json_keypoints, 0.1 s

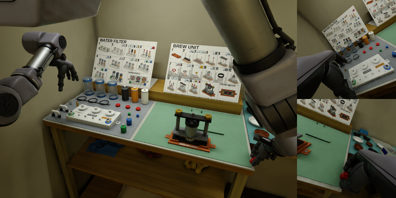R 346 -577 17, 5 23 -97, 95 -32 -3, 30, tips 15 24 124, 23 70 125, 5 69 125, -11 40 67, -27 38 59. L 436 224 236, 0 0 -100, -100 0 0, 96, tips 15 12 123, 26 -105 124, 5 -106 125, -16 -106 122, -40 -102 103. Base. Camera -264 -261 569, 87 15 -47, 18 -98 1
{"right": {"points": [339.8, -605.3, 133.9, 321.9, -569.4, 18.1, 369.3, -585.3, 16.6], "thumb": [15.2, 24.4, 124.0], "index": [22.5, 69.7, 124.9], "middle": [5.0, 69.1, 125.1], "ring": [-11.3, 40.2, 66.5], "little": [-27.1, 37.7, 59.0]}, "left": {"points": [436.3, 223.6, 355.7, 378.3, 223.7, 235.7, 494.3, 223.7, 235.7], "thumb": [15.0, 12.0, 123.1], "index": [25.9, -105.4, 124.4], "middle": [5.0, -106.2, 125.3], "ring": [-16.1, -106.3, 121.7], "little": [-39.7, -102.0, 103.2]}, "base": [0.0, 0.0, 0.000]}

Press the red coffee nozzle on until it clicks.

{"right": {"points": [339.7, -605.1, 133.1, 323.1, -569.6, 17.3, 367.6, -584.6, 15.8], "thumb": [15.2, 26.9, 124.0], "index": [22.6, 68.3, 124.9], "middle": [5.0, 66.1, 125.1], "ring": [-11.3, 39.8, 66.2], "little": [-27.4, 37.6, 59.1]}, "left": {"points": [436.2, 223.8, 355.5, 378.2, 223.8, 235.5, 494.2, 223.8, 235.5]}, "base": [-0.1, 0.2, 0.000]}
